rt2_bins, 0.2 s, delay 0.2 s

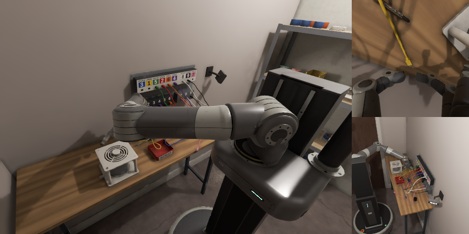R 292 -656 880, 31 -32 -89, 80 59 7, 21, tips 0 -23 158, 30 125 157, 0 21 160, -30 125 157. Base. Camera 516 160 1562, -52 -66 -55, -81 58 7

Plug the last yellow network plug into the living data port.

0 128 128 128 128 128 128 219 128 128 128 128 128 128 128 128 128 128 128 128 128 128 128
